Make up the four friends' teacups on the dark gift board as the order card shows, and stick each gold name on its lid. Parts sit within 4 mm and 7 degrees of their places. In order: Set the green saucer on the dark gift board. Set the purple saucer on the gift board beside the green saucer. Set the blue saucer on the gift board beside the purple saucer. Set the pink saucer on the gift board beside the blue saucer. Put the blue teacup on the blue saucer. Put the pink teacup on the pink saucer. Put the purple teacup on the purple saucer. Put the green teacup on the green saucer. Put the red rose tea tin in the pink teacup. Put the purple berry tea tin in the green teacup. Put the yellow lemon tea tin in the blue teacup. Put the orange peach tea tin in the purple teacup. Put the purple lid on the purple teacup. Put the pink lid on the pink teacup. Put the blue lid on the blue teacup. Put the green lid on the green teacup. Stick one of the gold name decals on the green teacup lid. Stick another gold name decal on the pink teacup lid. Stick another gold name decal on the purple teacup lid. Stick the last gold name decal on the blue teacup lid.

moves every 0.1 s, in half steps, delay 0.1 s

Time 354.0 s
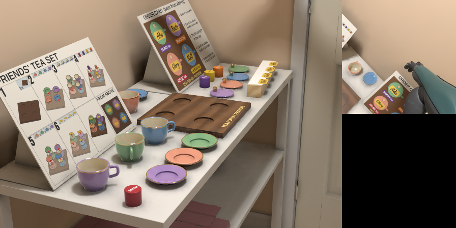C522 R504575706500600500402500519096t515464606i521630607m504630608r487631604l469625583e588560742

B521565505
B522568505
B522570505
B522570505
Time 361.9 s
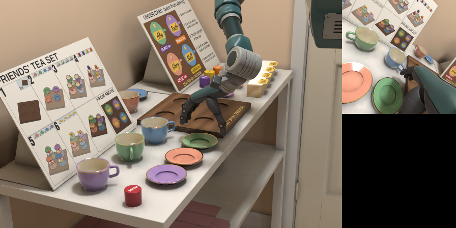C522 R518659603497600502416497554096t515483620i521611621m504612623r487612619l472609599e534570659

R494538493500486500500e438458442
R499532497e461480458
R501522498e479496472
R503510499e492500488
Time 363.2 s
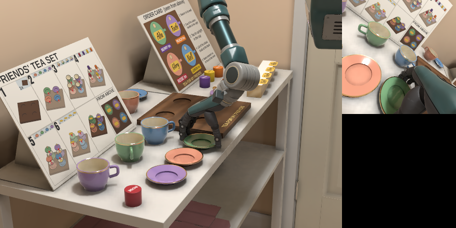C522 R517666602497600501413497548093t515492623i521599625m504601625r488596621l472597606e524565649

Rm500497500
Rt500508503i500492501m500493500r500499500l500497501
Rl500496502
Ri500494500
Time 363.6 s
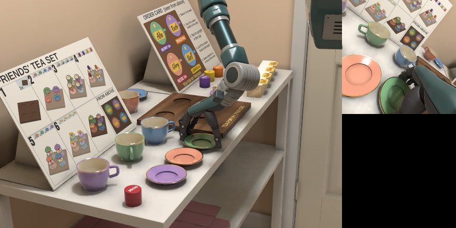C522 R517666602497600501413497548092t515491624i521597626m504598625r488595621l472593608e524565649

Ri500496500m500496500r500499500
Rm500497500
Rr500499500
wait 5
R503488499e510500513
R500472500e520494530
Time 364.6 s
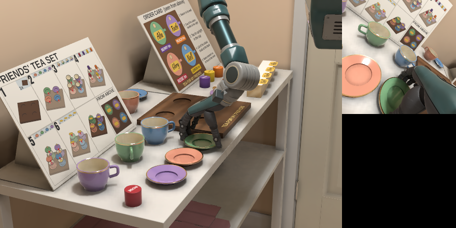C522 R517665602497600501413497548092t516491624i521597625m504598625r488594621l472592608e525565650

R495450513502502501500e539486553
R487434527502506501500e553474570
R478432543500512500500e569474578
R470442557499516502500e577478575
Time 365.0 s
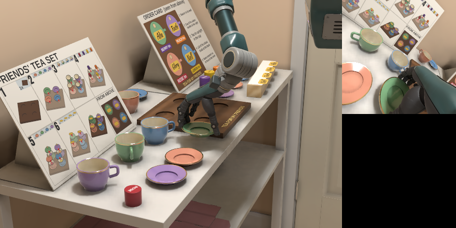C522 R514654607497600502415497552091t516491624i521597625m504598625r488594621l472592608e535561662

R463464573500518500500e575480564
R457482584500522500500e574486557
R450498594500524500500e566492545
R450508600501526503500
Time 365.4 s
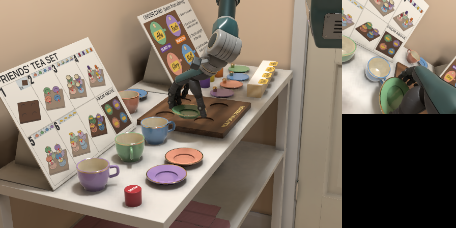C522 R506650624498600502423497564091t516491624i521597625m504598625r488594621l472592608e549558673

R447516602501526503500
R451522599502526501500
R455524587500522500500
R463522573500518500500
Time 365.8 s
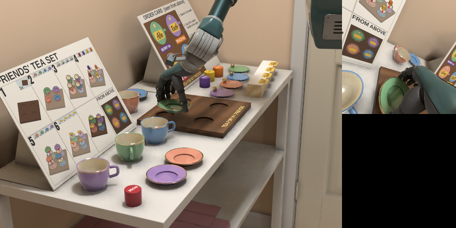C522 R494655646498600502436497577091t516491624i521597625m504598625r488594621l472592608e554558676

R475514550502514501500
R485508531502510501500
R493502512
Rt499507502i499495501m501496500r500499500
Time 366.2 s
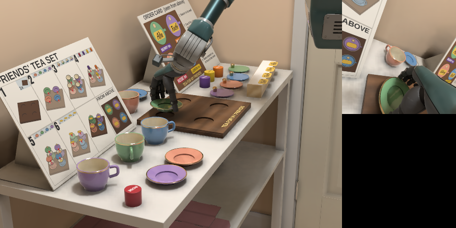C522 R491656652498600503441497581091t516491624i521597625m504598625r488594621l472592608e554558676

hold
R503498497
hold
hold
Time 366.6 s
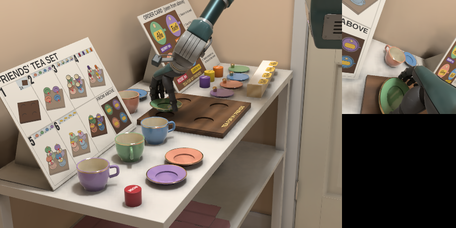C522 R491656652498600503441497581091t515491624i521596625m504597625r488593621l472592608e555558676

R500508496
R497516492
R497522492
R500520494
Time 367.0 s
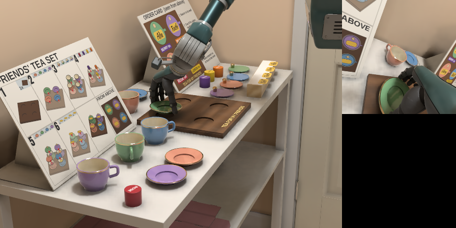C522 R491659651498600503441497581091t515491624i521596625m504597625r488593621l472592608e553560675

R502512496
R503504499t501505501i500497500m500498500r500499500
Rt500502500i500499500m500499500
R503498499t500499500i500501500m500501500r500501500
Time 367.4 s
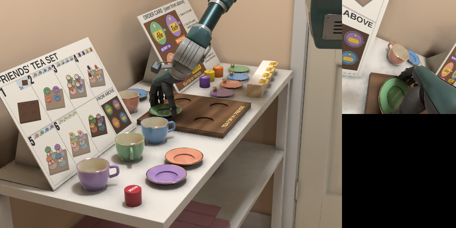C522 R491661651498600503441497581092t515490624i521597625m504598625r488593621l472592608e552561675

Ri500502500m500502500r500502500l500501499
R501496498t500499500i500503500m500503500r500503500l500502499
R501496498t500495498i500506500m500508500r500511500l500509496
R501494498t500494497i500509498m500509499r500511499l500513494
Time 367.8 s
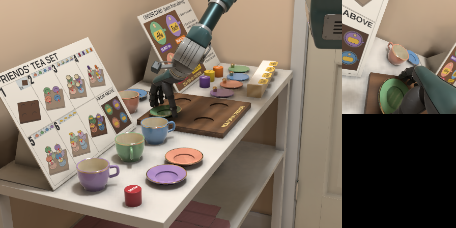C522 R491661651498600503441497581096t515488623i521601625m504602625r488598622l472595607e552561675

Rt500497499r500510499
Rr500506499l500506496
Rt500501501r500503500
hold
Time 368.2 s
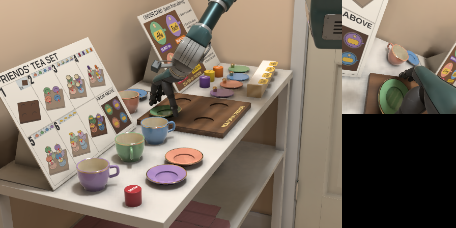C522 R491660651498600503441497581096t515485622i521603625m504608624r487609621l473603603e553561675

Rt500501500l499503498
R503500497
R509502495
R510502496t500506502i500495500m500495501r500494501l500494503
Rt500512502i500490500m500489501r500488501l500490505
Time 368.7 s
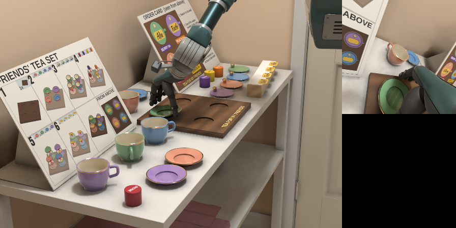C522 R491661651498600503441497581096t515486622i521603625m504608624r487609621l472604603e553561675

Ri500491500m500489501l500495503
Rt500508501m500489501r500490500l500498501
Rt500499500m500495500r500495500
Rt500504501i500501500m500499500r500494500l500497501
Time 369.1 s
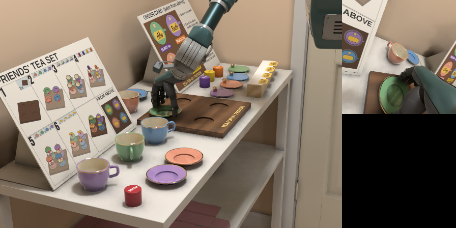C522 R492661651498600503441496581084t515496624i521593626m504597626r488595622l473595607e553561675

Rt500509501i500499500m500499500r500497500
Rt500510501i500498500
Rt500508501m500497500
Rt500506500
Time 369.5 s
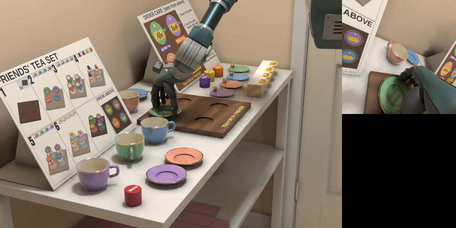C522 R492661651498600503441497581081t516499625i521592626m504599625r488591622l473592608e553561675

Rm500495500r500499500
hold
Rt499505501
hold
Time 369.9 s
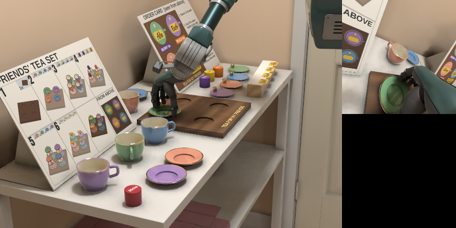C522 R492661651498600503441497581081t516499624i521591626m504598625r488590622l473592608e553561675

Rt499507501i500498500m501494500r500499500l500499501
hold
R501498498
R498496499
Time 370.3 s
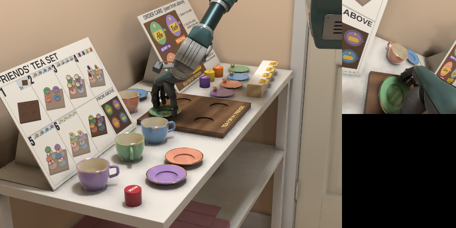C522 R492661651498600503441497581080t516499624i521589626m504598625r488590622l473590609e553561675

R498498499
R498500499t499505500m500496500
Rt500501500m500503500l500501500
Rt501499500i500501500m500506500r500501500
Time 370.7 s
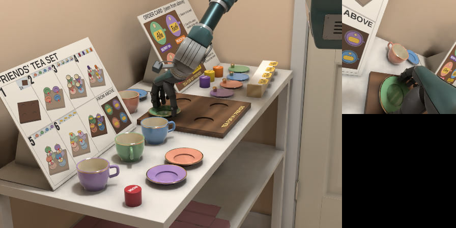C522 R491661651498600503441497581078t515498624i521589626m504594625r488590622l473590609e553561675

R500498500t501499500i500502500m500506500r500502500l500501499
R500496500t501498500i500503500m500506500r500503500l500502499
Rt500498500i500503500m500505500r500503500l500503499
R501496498t500495500i500508500m500506500r500507500l500504499
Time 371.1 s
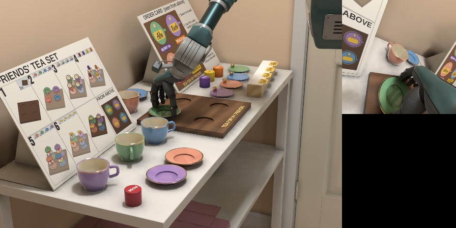C522 R491660651498600503441497581086t516496624i521592626m504601625r488592622l473592608e553561675

Rt500490498i500515498m500510497r500512500l500511495
Ri500513498m500508498r500512499l500509496
Rm500504499r500510499
Ri500502499m500499501l499505497
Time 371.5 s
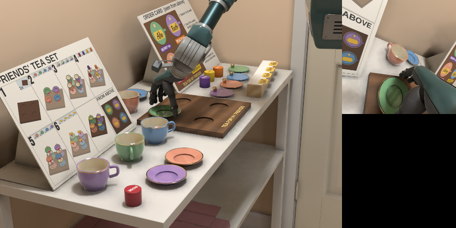C522 R491660651498600503441497581096t515487622i521607624m504610623r488606621l473602604e553561675

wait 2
Rl500502499
hold
R502494496t500497498i500509496m500503498r500503498l500503498
R502484496e503488503
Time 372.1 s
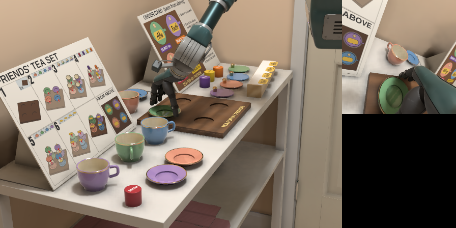C522 R491660651498600503441497581096t516486622i521604625m504608624r487609621l472607601e553560675

R501464498e510476508
R501438498e520466515
R502418490l500501499e524460516
R503406473500504500500
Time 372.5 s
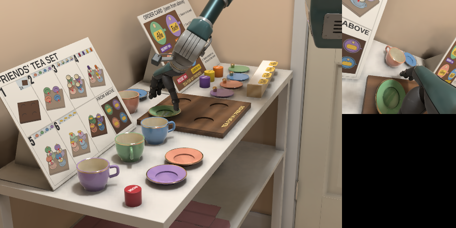C522 R491649650498600503441497581096t515483620i521608623m504611622r487612619l472608600e556555677

R503404451500506500500l500502499
R501414429500510500500l500502499
R502428416500510500500l500502498
R501440418501510498500
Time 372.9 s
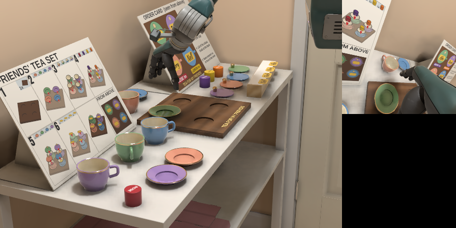C522 R492634641498600503445496583096t515483620i521608623m504611622r487612619l472609599e552549676

R504452432501508498500
R505466452500506500500l499502499
R503480471
hold
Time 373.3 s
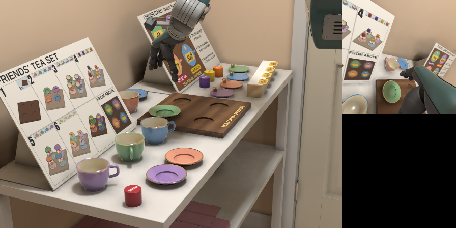C522 R492625629498600503449496586096t515483620i521608623m504611622r487612619l472608600e545547671

Rl500501499
hold
Rl500501499
Rl499503498
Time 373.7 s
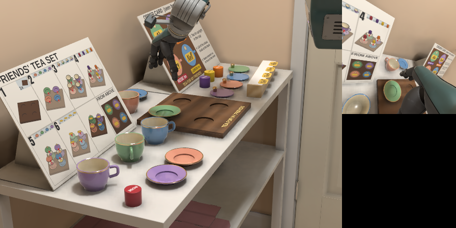C522 R492624628498600503449496586096t515483620i521609623m504611622r487612619l472607600e545547671

R502500494498502499500
R503504488496502498500
R505510476490502498500l500500499e496500498
R507518462481502499500e495502496
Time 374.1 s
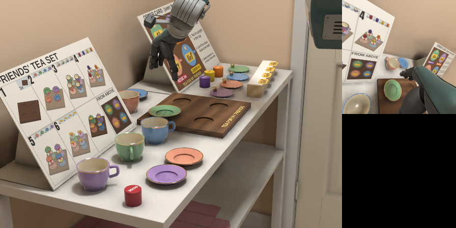C522 R492625627499600501450498587096t515483620i521609623m504611622r487612619l471610599e544547671

R510524446473504497500l500501499e493508495
R513530432466506494500l500502499e493514495
R517530416460508492500e492520494
R523532403453512489500e492524494
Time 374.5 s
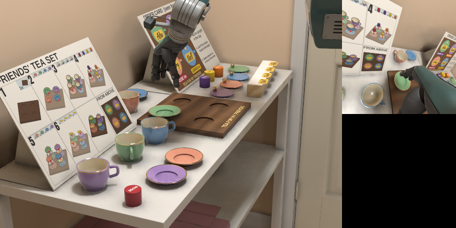C522 R494630615501598481453517587096t515483620i521609623m504611622r487612619l472608600e542549669

R526530390447516487500e489528491
R530522376440522484500e488530488
R534514365435526480500e489536489
R536500355430532475500e488538486
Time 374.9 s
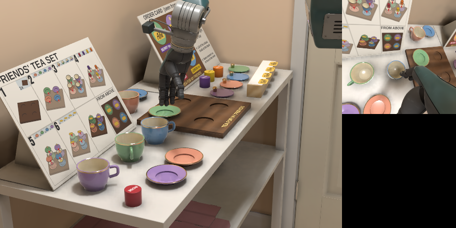C522 R500636591506584446467553578096t515483620i521609623m504611622r487612619l472609599e539556666

R535486348426538469500e487540484
R532470344422544463500e490548483
R524452348418550457500e492550482
R515434355417554450500e493552480
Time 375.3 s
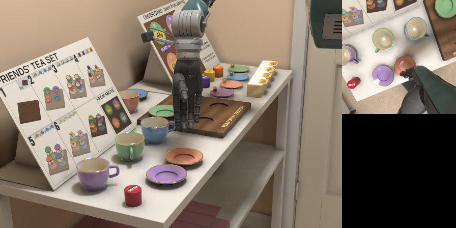C522 R506631559500546411501589546096t515483620i521609623m504611622r487612619l472609599e536565662

R501420366418558442500e496556479
R486410382417562433500e498560478
R470406401418566427500e502564475
R453408424418568421500e504566474
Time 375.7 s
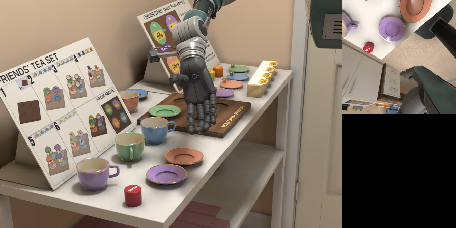C522 R504613534468498405546587482096t515483620i521609623m504611622r487612619l472609599e534575657

R437416448419568414500e510568472
R425430471419566413500
R419446492420566411500
R417466511423566410500
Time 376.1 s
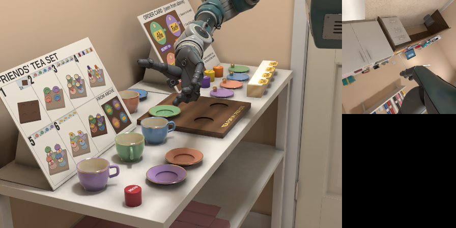C522 R489597526423486437558526423096t515483620i521609623m504611622r487612619l472609599e536588651

R421484528426566413500
R429502540430564417500
R442518547435562421500
R458530550440560425500
